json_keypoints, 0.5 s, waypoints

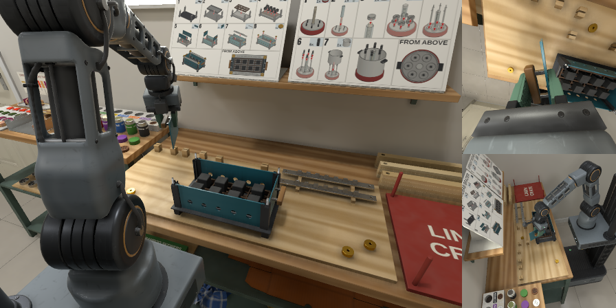R 474 148 250, 19 8 -98, 42 -91 0, 31. Base. Camera -120 -298 560, 79 32 -52, 36 -93 -3
{"arm": {"points": [450.7, 138.2, 367.0, 462.8, 171.6, 249.5, 484.5, 125.0, 249.7]}, "base": [0.0, 0.0, 0.000]}

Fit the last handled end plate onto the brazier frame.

{"arm": {"points": [399.1, 93.1, 365.3, 422.0, 115.0, 247.8, 425.1, 74.8, 247.9]}}
